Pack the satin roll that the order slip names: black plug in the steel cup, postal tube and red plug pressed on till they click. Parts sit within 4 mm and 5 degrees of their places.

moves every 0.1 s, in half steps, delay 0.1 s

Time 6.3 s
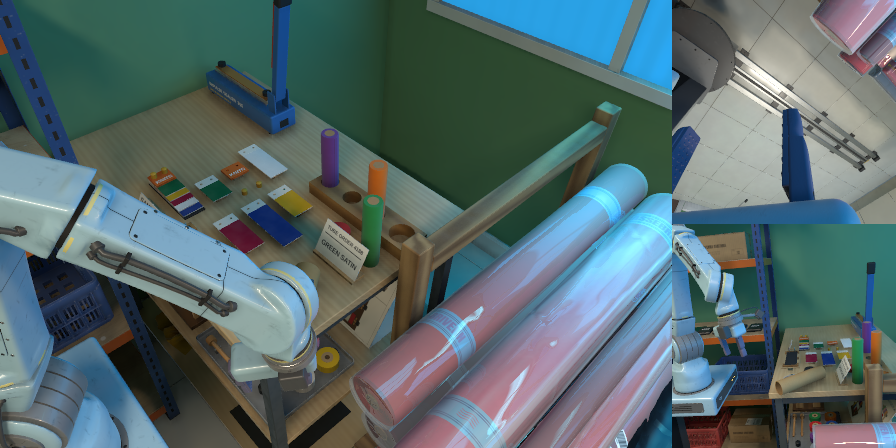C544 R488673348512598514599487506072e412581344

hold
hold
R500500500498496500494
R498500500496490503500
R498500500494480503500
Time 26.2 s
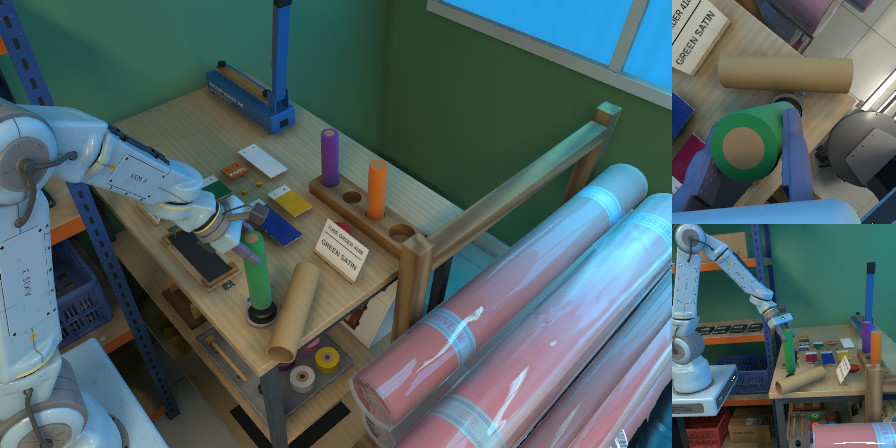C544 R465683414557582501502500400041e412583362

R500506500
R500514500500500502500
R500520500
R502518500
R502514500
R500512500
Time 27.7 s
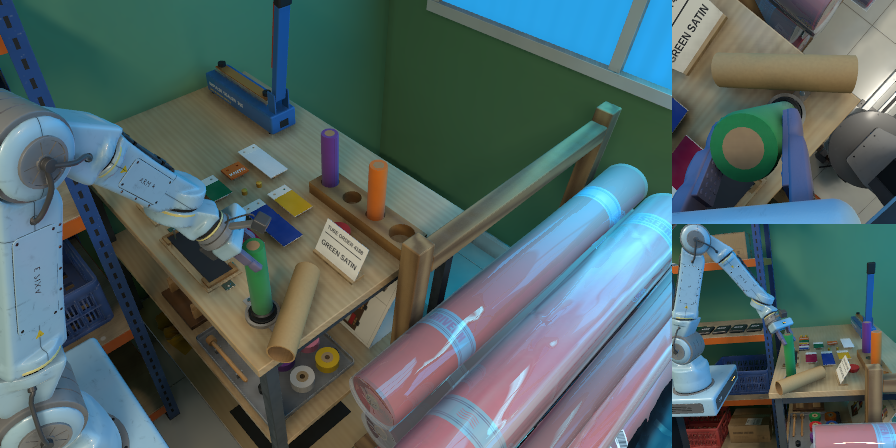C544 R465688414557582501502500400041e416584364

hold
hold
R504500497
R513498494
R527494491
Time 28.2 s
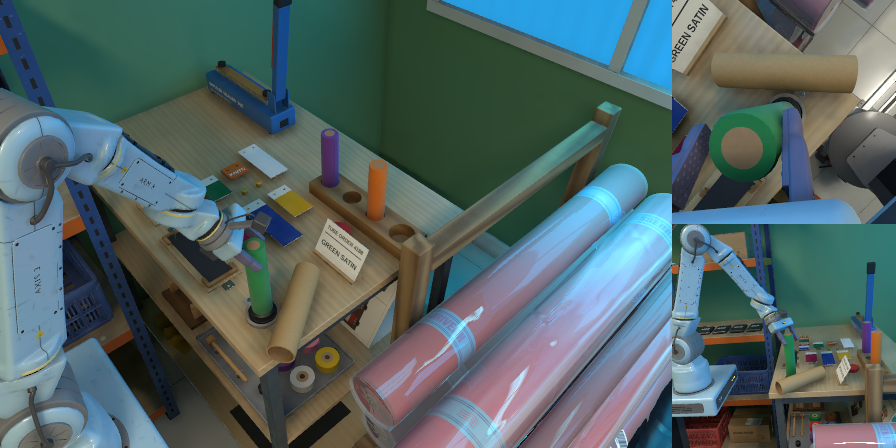C544 R465688414557582501502500400059e416584364

R548488494
R559484500500502500500
R554486505500508500500
R538488510498514498508
R521492515497522496500
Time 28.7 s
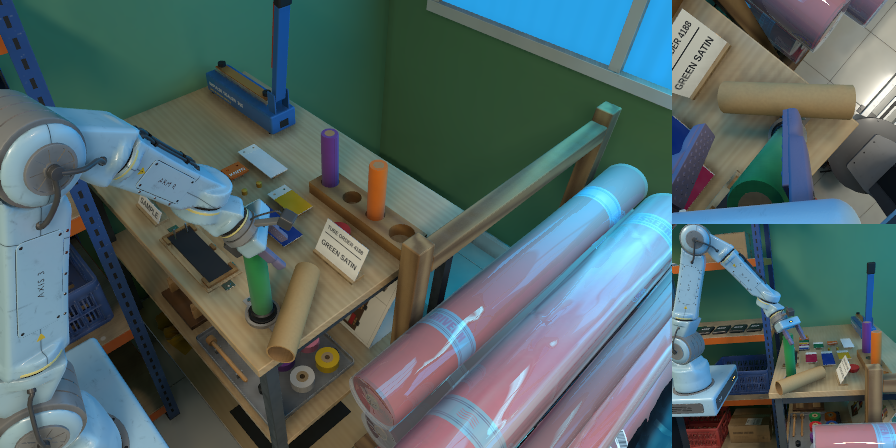C544 R477685413557582500499500400059e419585364

R507496519499530494500
R501498520499536492500
R499500520497536492500
R497502521497536492500
R495504521497536492500
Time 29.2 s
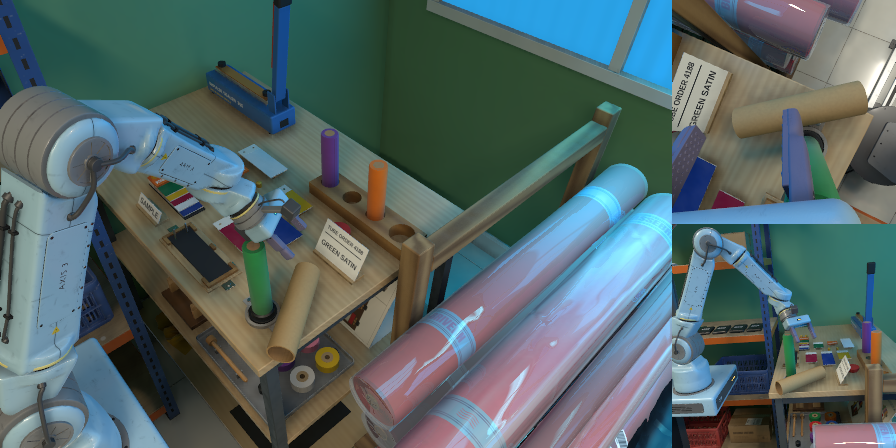C544 R480684417558579482472498404067e425589372

R495504521497536492500
R493504519499536492500
R491506520499536492500
R493508519497536492500
R493510519497536492500
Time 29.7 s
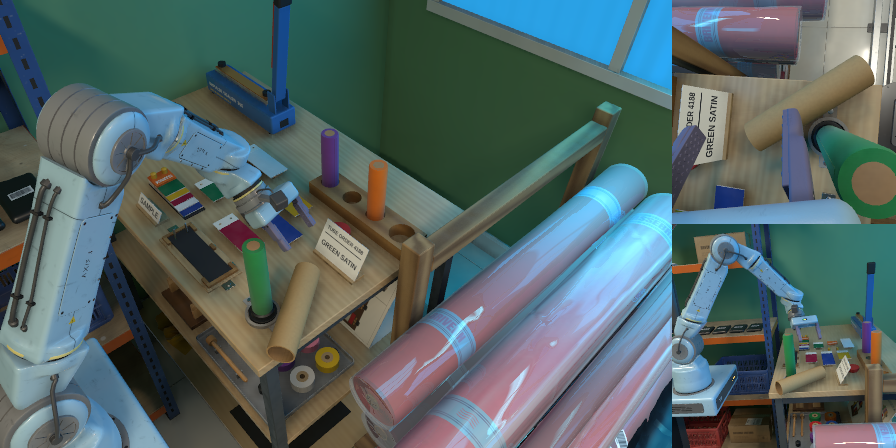C544 R478685423554575461441500419067e429595384

R493510517497536492500
R493512517497536494500
R493518517497536494500
R492522515497534492500e519536539
R492522513499536492500
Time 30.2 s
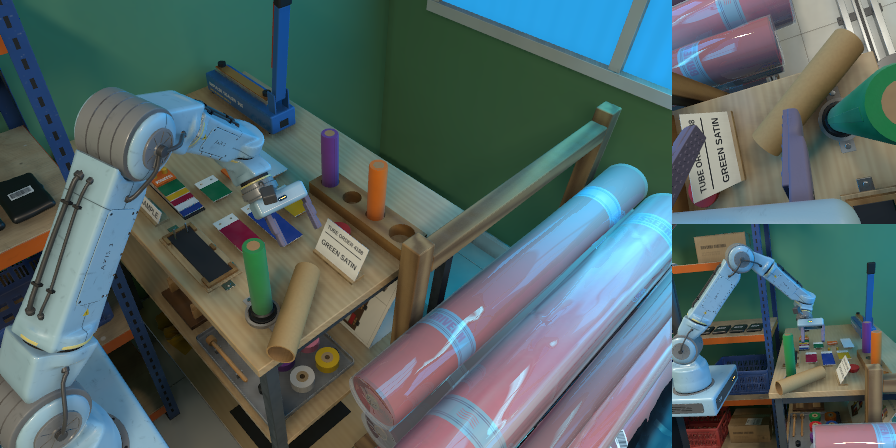C544 R476688428541570442417502444067e433604397

R494526515499536492500
R494528513497536492500
R494530513497536494500
R496532511499536494500
R496534513499536492500
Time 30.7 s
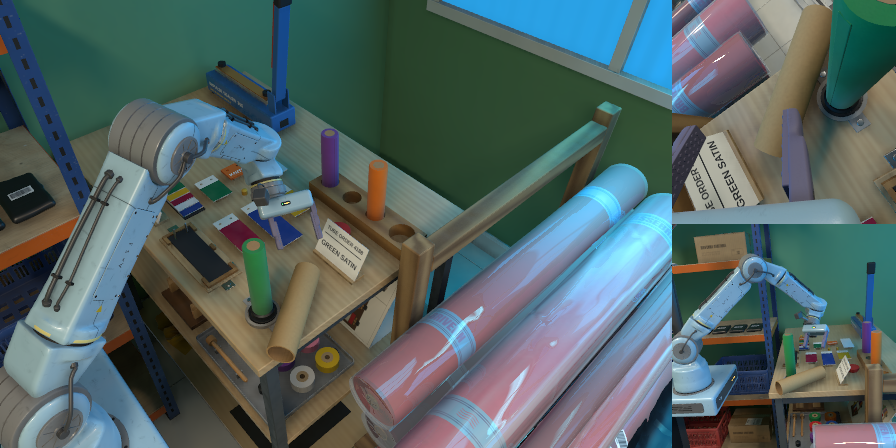C544 R475695431524567429404507474067e438614407

R494534511497536492500
R494538511497536494500
R496538511499534494500
R498534511499530494500
R497532509497526494500
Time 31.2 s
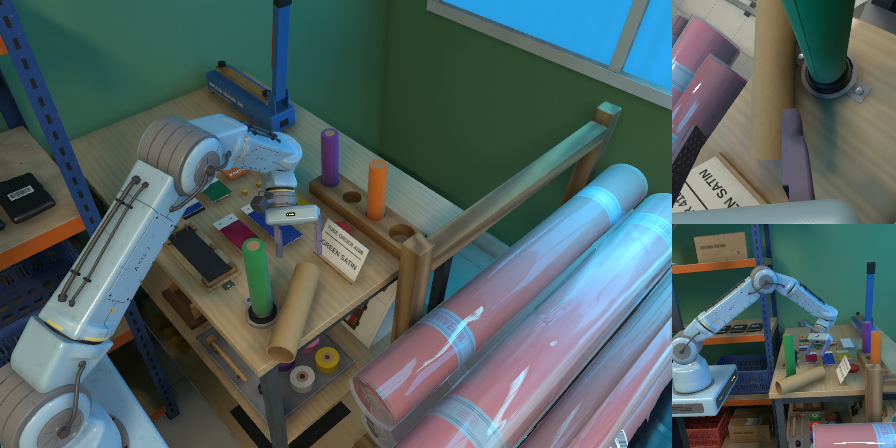C544 R473705435503564423401513507067e442626414

R499528504500516498500
R500520500500506500500
R500510500
hold
hold
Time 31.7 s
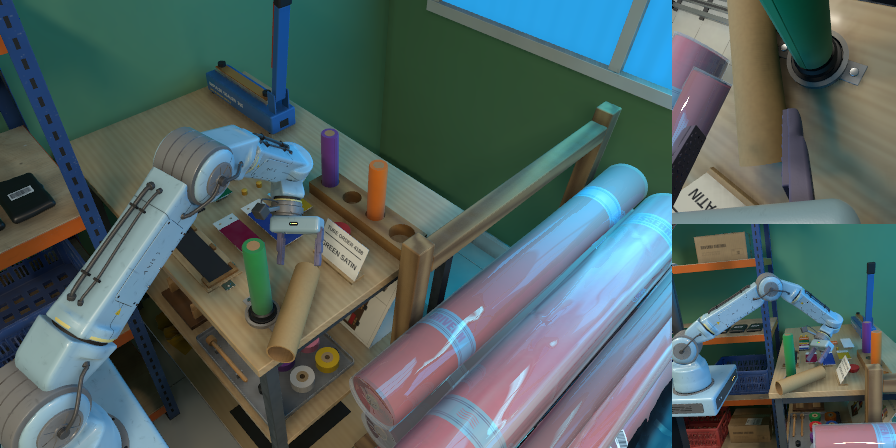C544 R473711436494563423403516520067e445632417

hold
R504508497
R508518497
R510534496500502500500
R510546498
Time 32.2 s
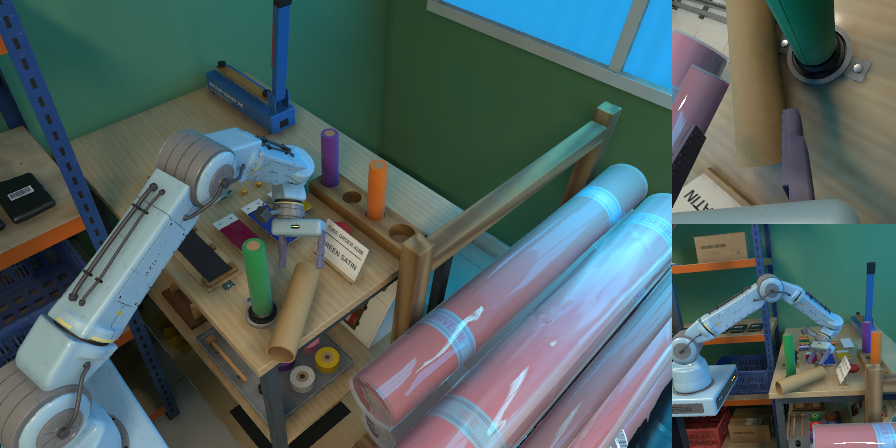C544 R474714436494563423403515520067e446633417

R510552498e521534505
R508546497
R510534496
R508520499
R506510499
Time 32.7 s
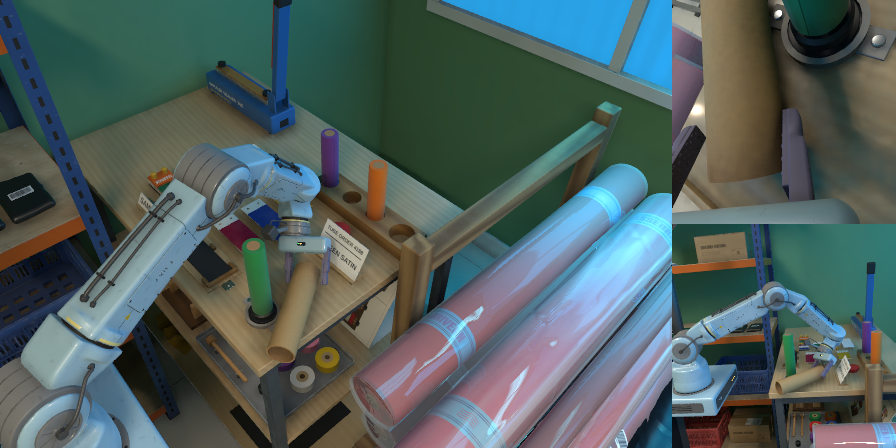C544 R477725435493563423403515521067e450641419

hold
hold
R498500500500500500460
R500500500500500500460
R500500500500500500460
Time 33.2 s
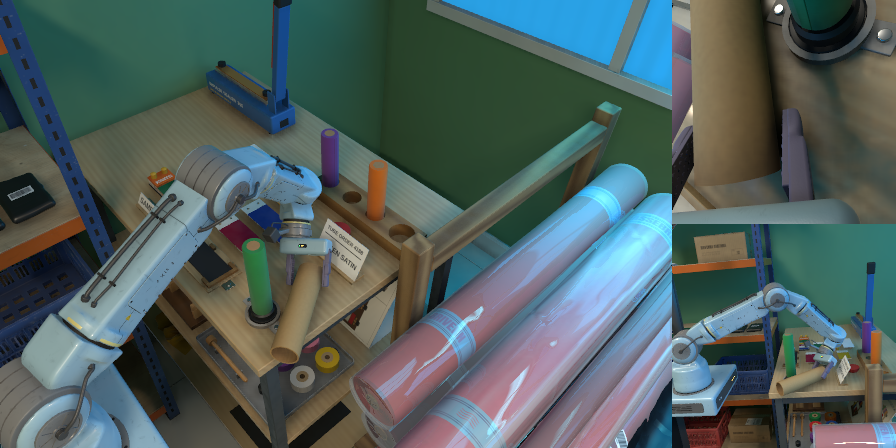C544 R477726435493563423403515521063e451642419

R500500500500500500460
R500500500500500500490
R500500500500500500490
R500500500500500500490
hold
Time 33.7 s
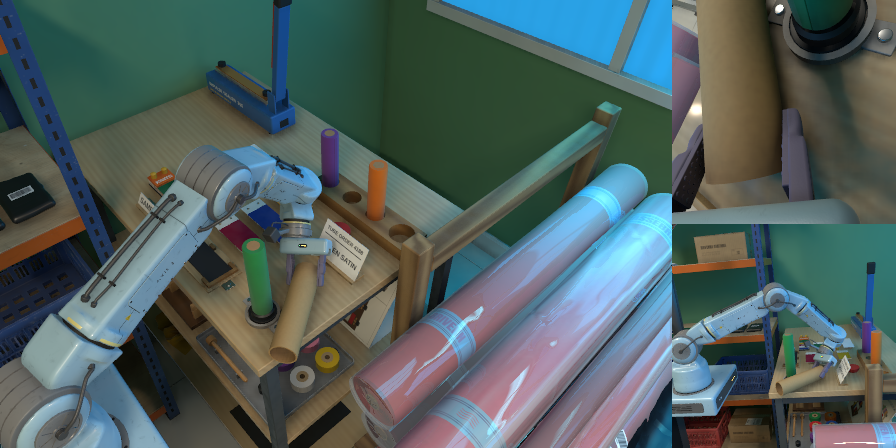C544 R477726435494563423403516521054e451642419

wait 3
R498488500
R500472502502498500500
R502448502512498498500
R504426501522496498500
R506412501528494499500
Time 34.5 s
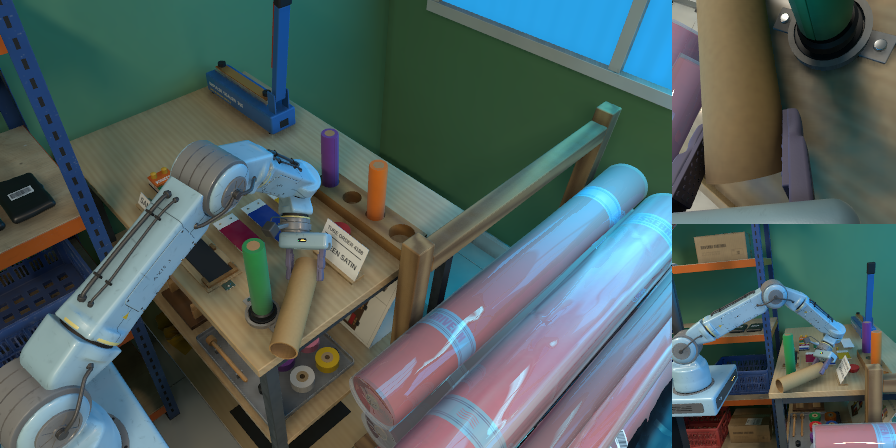C544 R477720435495566425403515520054e450637417

R507406503532492499500
R507406503534492498500
R504404501536494498500
R504406501536494498500e483426422
R505406503536492498500
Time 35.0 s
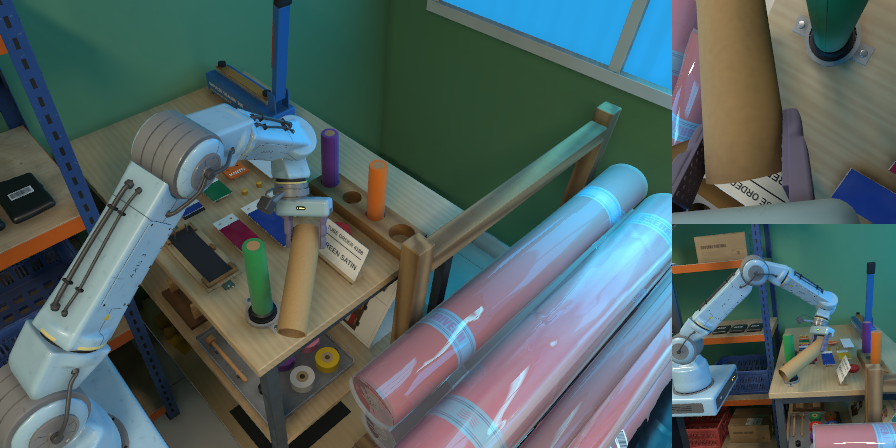C544 R479695436500586449402511518054e445613399

R502406502534492498500
R500408502535492500500
R500410500536492500500
R500410500536494498500
R496410499536494498500
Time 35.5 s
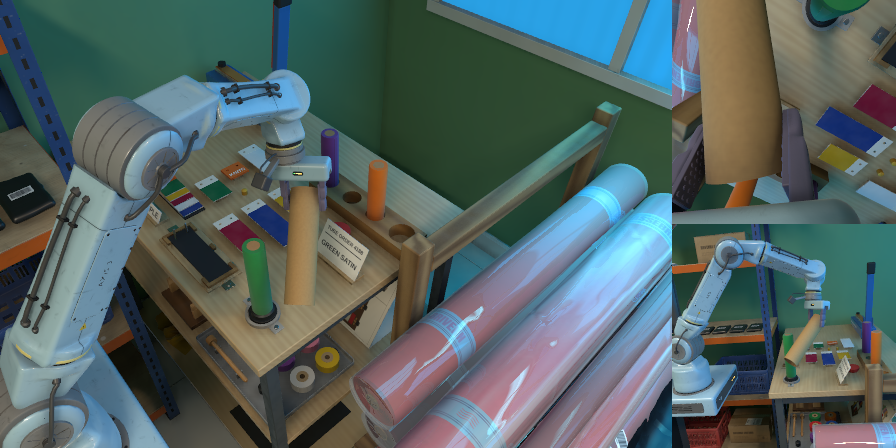C544 R479670436505598480401508514054e437597380

R494410499536492498500
R493410495536492498500
R489412494536492500500
R482416491536492500500
R477420486536494500500
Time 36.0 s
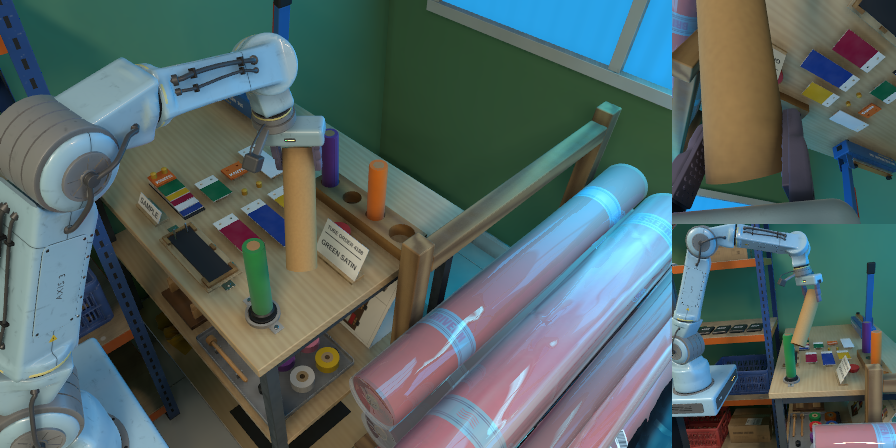C544 R477646436507599515401506509054e425587363

R464430480536494500500
R453444471535492500500
R439456462535492500500
R430470455535492502500
R437486454532492507500
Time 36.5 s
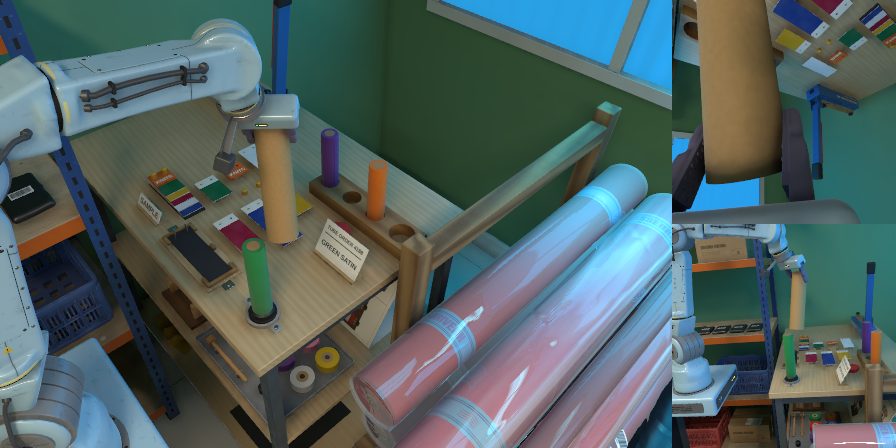C544 R466629429506588547400504504054e403580351

R452500457528490508500
R473514470517492507500
R489522486507494505500
R499516496
hold
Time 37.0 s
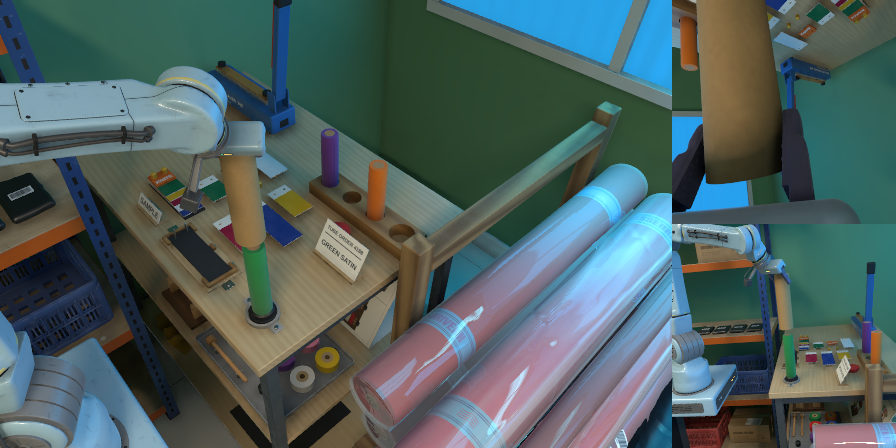C544 R455630420498577564400500498054e386580347

R500500500
hold
hold
hold
R502512502
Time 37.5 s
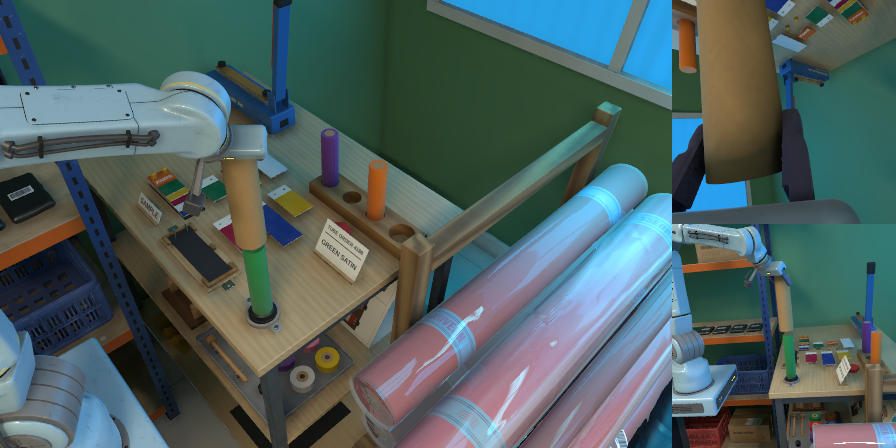C544 R455631420498577564400499498054e387580347

R505524503
R503530504
R500532502
R500540500
R500552500
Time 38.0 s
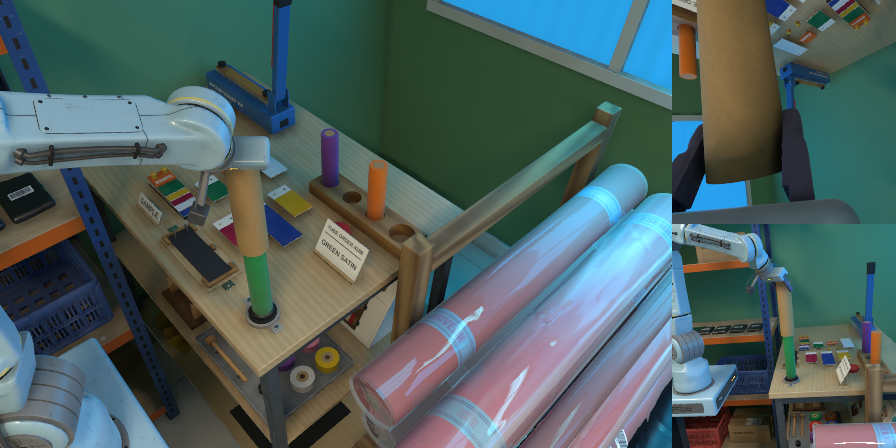C544 R456637421498577564400499498054e389580347

R500566500
R500580500
R500584500
R500586500
R498588500
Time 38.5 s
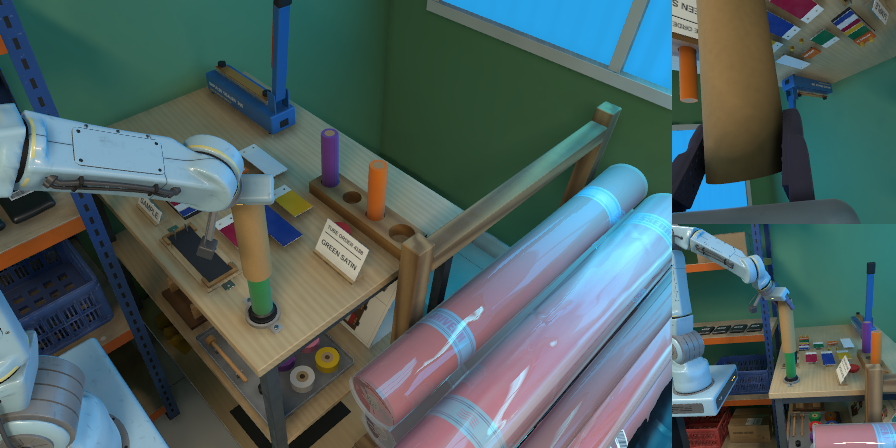C544 R456655421498577564400499498054e396580349

R500586500
R500578498
R500566498
R498548500
R498530500
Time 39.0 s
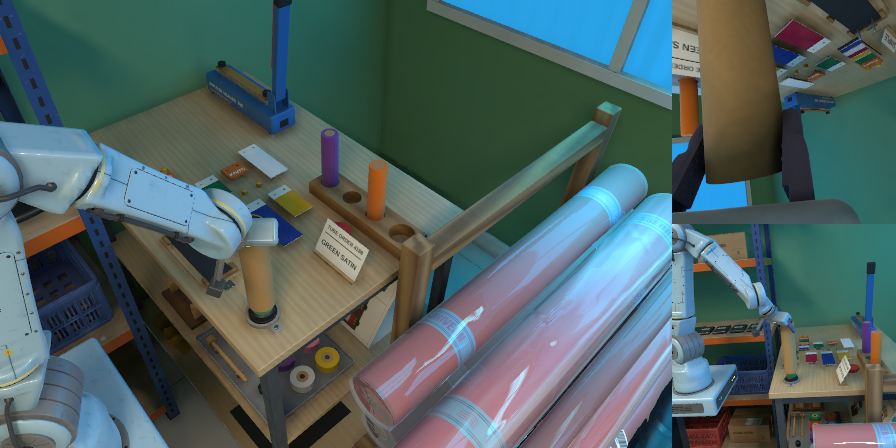C544 R456677420498577563400499498054e411581352

R500522500
R500520500
R500520502
R498518502
R501522504e528508499
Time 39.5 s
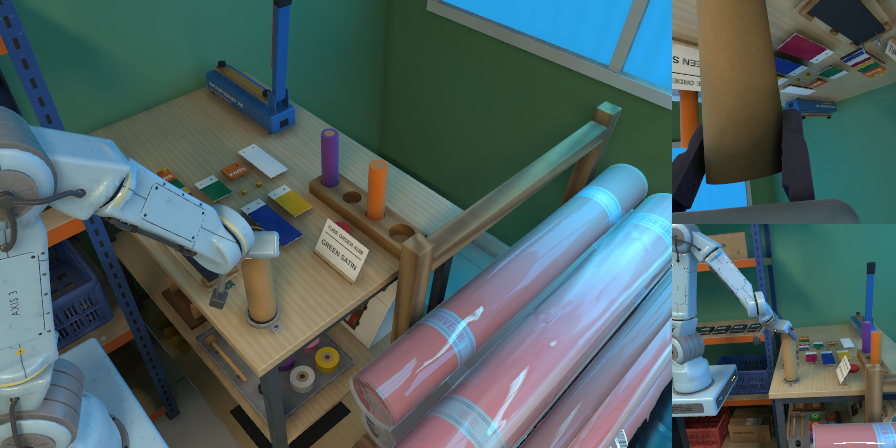C544 R456683421498577564400499498054e417583353

R501526504
R501526504
R499526504
hold
hold
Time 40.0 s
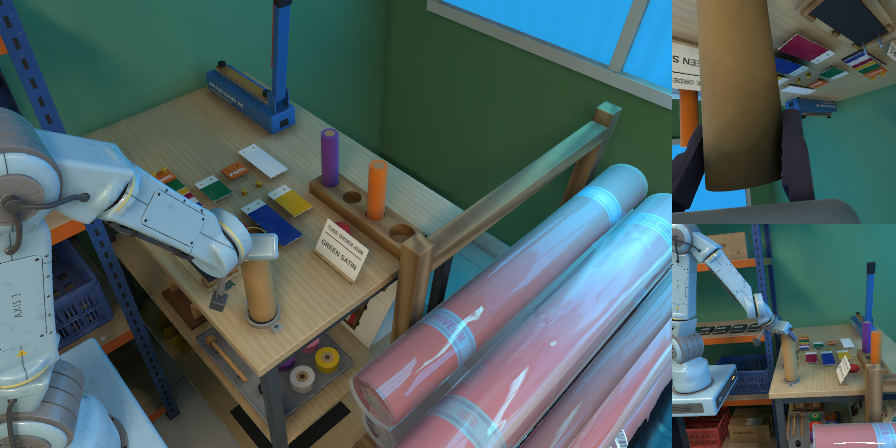C544 R456685421499577564400500498055e419583353

R500512502
R500508502498500502500
R500504502500500500500
R500502500500500500518
hold
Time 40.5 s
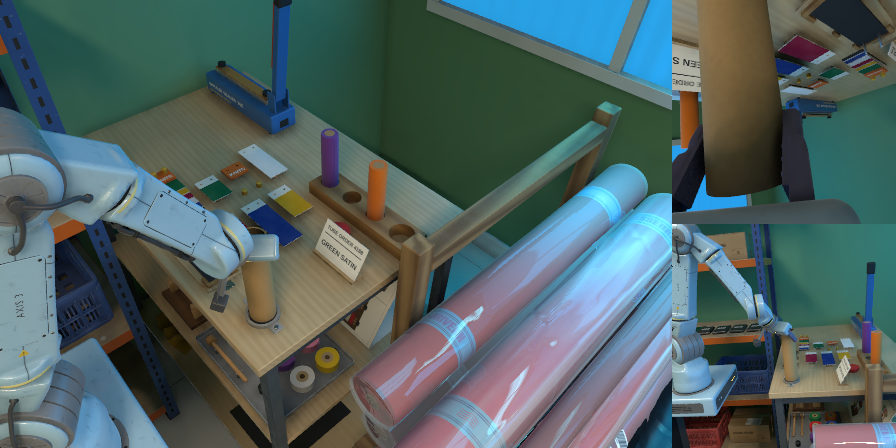C544 R456685421499577564400501498054e419583353

R500500502
hold
hold
R495492505
R490482512
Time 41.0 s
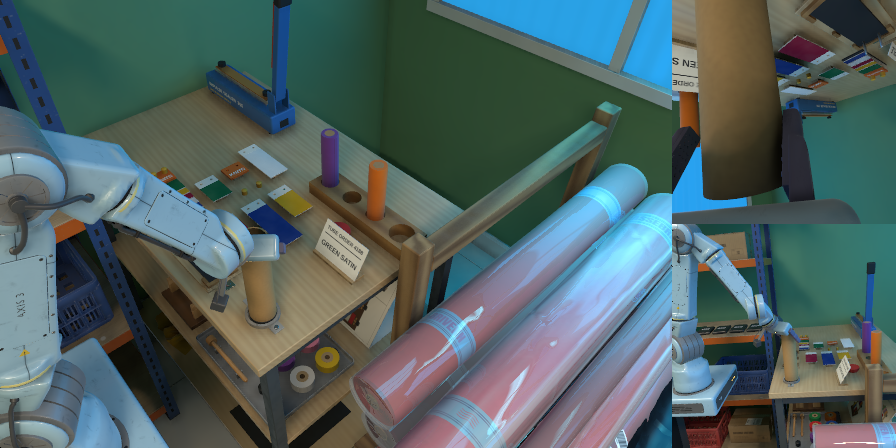C544 R456685421499577564400500498072e419583353

R490464524
R498448535
R504438546498500500500
R511438555496500501500
R531458564492502501500
